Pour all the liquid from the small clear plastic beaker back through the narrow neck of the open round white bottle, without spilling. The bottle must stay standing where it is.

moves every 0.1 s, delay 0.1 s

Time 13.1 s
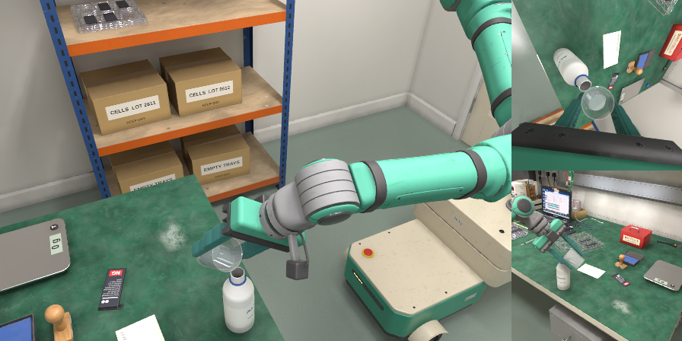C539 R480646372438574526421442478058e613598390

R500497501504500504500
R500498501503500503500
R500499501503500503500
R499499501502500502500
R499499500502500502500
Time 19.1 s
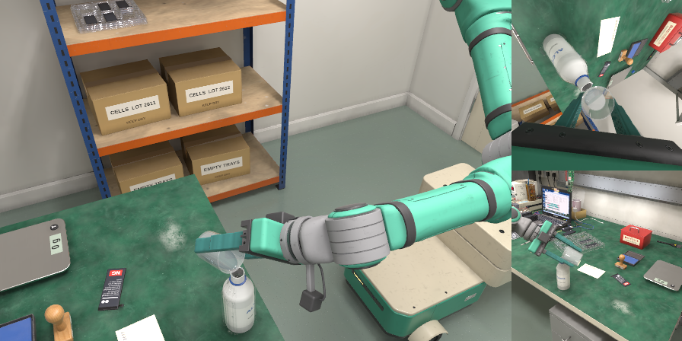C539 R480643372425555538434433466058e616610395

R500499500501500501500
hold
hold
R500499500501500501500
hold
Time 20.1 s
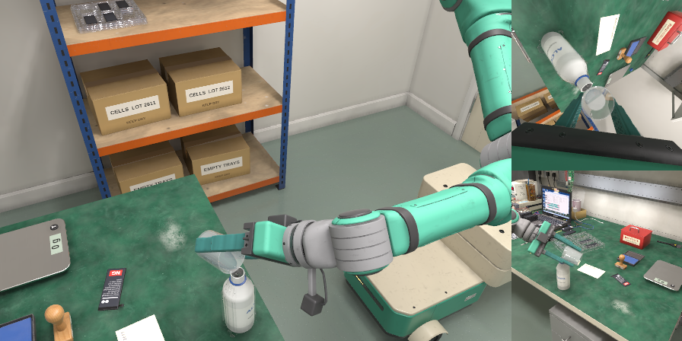C539 R480642372424551539436432464058e616612396

R500499500501500501500
hold
R500499500501500501500
hold
hold
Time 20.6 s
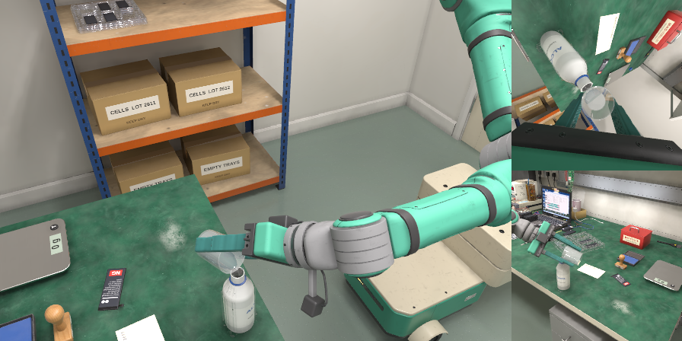C539 R480642372423550540437432463058e616612396

R500500500501500501500
R500499500
hold
R500499500501500501500
hold
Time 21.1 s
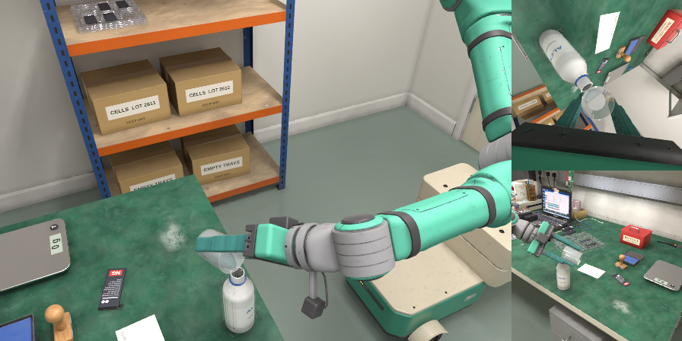C539 R480641372422548541438432462058e616613397

hold
R500499500
R500499500501500501500
hold
R500500500501500501500
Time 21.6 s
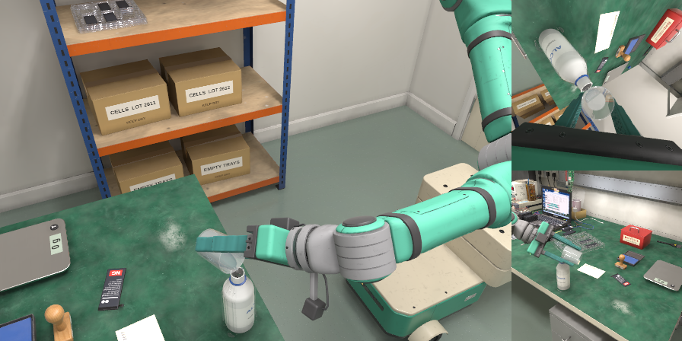C539 R480641372422547541439431461058e616614397

R500499500
R500499500501500501500
hold
hold
R500500500501500501500
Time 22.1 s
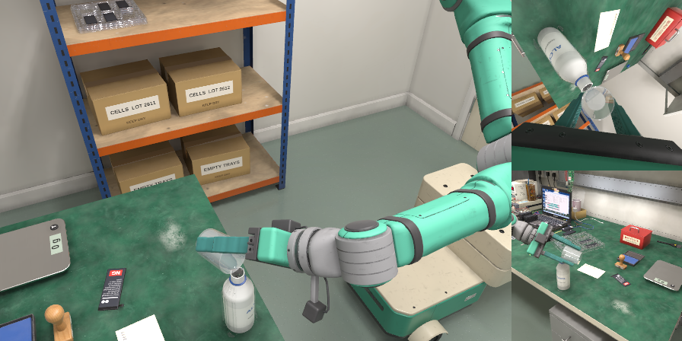C539 R480641372421545542440431460058e616614397

hold
R500499500
hold
hold
hold
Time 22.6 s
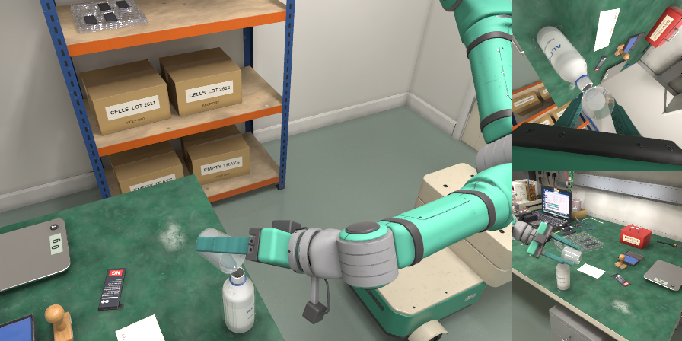C539 R481641372421544542440431460058e616615398

hold
R500500500501500501500
hold
R500499499501500501500
hold
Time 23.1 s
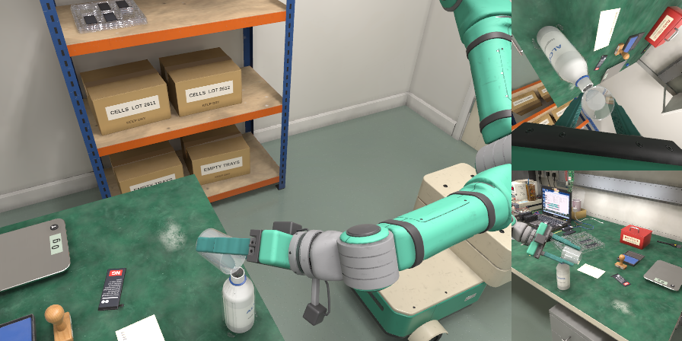C539 R481641372420543543441431459058e616615398

R500500500501500501500
hold
R500499500501500501500
hold
R500500500501500501500
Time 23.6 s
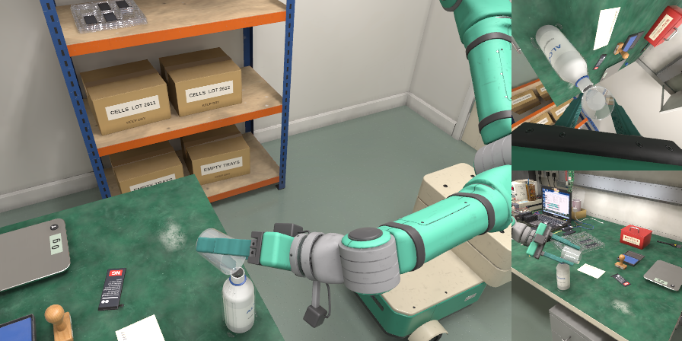C539 R481641371420541543442430458058e616616398

R500500500
R500499500501500501500
hold
R500500500501500501500
R500499500
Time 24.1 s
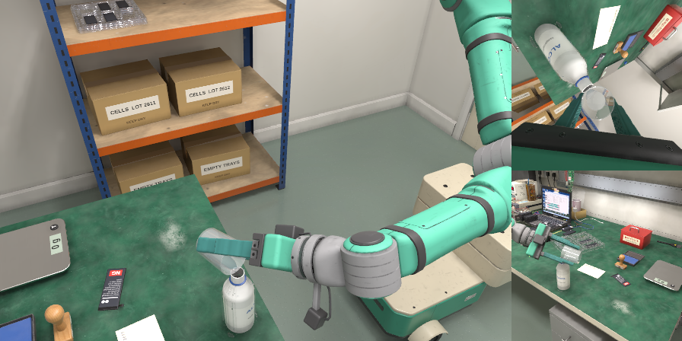C539 R481640371419539544443430457058e616617399

R500499500501500501500
R500499500501500501500
R500500500501500501500
R500500500501500501500
R500499500501500501500
